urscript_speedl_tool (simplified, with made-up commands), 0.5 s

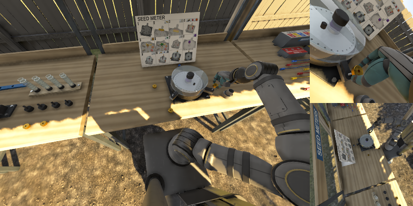R 334 429 384, 0 100 2, -12 -2 99, 12, tips 13 22 104, 13 55 105, 5 38 52. Base. Head -10 58. Camera 520, 0 85 53, 100 0 0

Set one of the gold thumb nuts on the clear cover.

speedl(in_tool([0.000, 0.001, 0.001, 0.00, 0.00, 0.00]), a=5)
rq_move(255)
set_thumb([0.000, 0.000, 0.000])
set_index([0.000, 0.000, 0.000])
set_middle([0.000, 0.000, 0.000])
set_base([0.000, 0.000, 0.000])
set_head([0.00, 0.00])
